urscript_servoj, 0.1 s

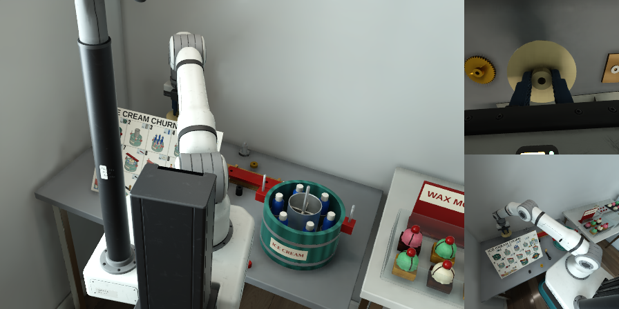R joints -19 66 57 0 56 30, 731 237 901, 1 0 -100, -18 -98 0, 28. Torso joints 599. Base. Camera -750 -182 1852, 80 11 -59, 18 -98 6
servoj([-0.3403, 1.1523, 1.0026, -0.0051, 0.9823, 0.5223])
rq_move(189)
set_torso([0.599])
set_base([0.000, 0.000, 0.0000])

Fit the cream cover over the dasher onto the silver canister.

servoj([-0.3170, 1.0234, 1.1385, -0.0049, 0.9785, 0.4991])
rq_move(204)
